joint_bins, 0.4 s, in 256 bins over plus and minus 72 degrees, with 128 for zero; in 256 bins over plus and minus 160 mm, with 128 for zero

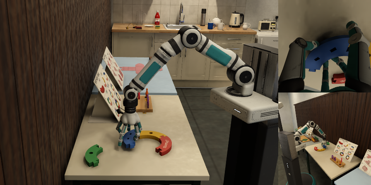R joints 15 50 90 1 39 -159, 628 -149 837, 1 1 -100, -80 59 0, 50, tips 0 -38 146, 90 -29 145, 14 26 144, -15 27 145, -90 -29 145. Torso joints 711. Base. Camera 1224 1312 1661, -38 -86 -34, -92 40 2

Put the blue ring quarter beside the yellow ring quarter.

128 132 127 128 126 128 56 128 128 128 128 128 128 128 128 128 128 128 128 128 128 128 128 128 128 128
